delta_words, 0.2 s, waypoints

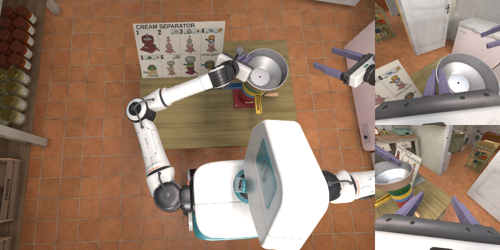R 541 906 481, -51 57 64, 78 0 62, 92. L 240 924 495, 53 60 60, 81 -15 -57, 7. Base. Camera 1979, 0 97 23, 100 0 0

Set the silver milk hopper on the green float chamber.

R right 0 L down 4 open 17 B500500500
